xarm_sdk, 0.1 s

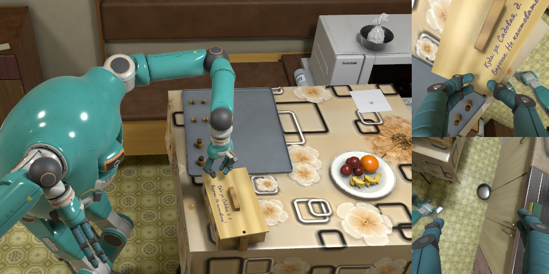R 286 -377 1083, 39 -1 -92, 62 -73 28, 126, tips 0 -75 146, 12 74 147, -12 74 147. L 463 134 882, 2 2 -100, -59 -80 -3, 22, tips 0 20 146, 12 -19 147, -12 -19 147. Base. Camera 775 -1070 2241, -21 69 -70, 95 32 3
right.set_servo_cartesian([286.1, -377.2, 1082.6, 163.2, -16.2, 45.3])
right.set_gripper_position(850)
right.move_thumb(0.0, -74.9, 145.6)
right.move_index(11.5, 73.6, 146.7)
right.move_middle(-11.5, 73.6, 146.7)
left.set_servo_cartesian([463.5, 134.4, 882.5, -178.6, -0.1, -36.4])
left.set_gripper_position(150)
left.move_thumb(0.0, 20.3, 145.6)
left.move_index(11.5, -19.2, 146.9)
left.move_middle(-11.5, -18.9, 146.8)
base.move(0.0, 0.0, 0.0)

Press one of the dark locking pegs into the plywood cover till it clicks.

right.set_servo_cartesian([286.0, -377.2, 1082.7, 163.2, -16.1, 45.2])
left.set_servo_cartesian([435.2, 176.8, 875.6, -178.6, 0.2, -27.6])
left.set_gripper_position(151)
left.move_thumb(0.0, 19.7, 145.6)
left.move_index(11.5, -19.5, 146.4)
left.move_middle(-11.5, -18.4, 146.6)
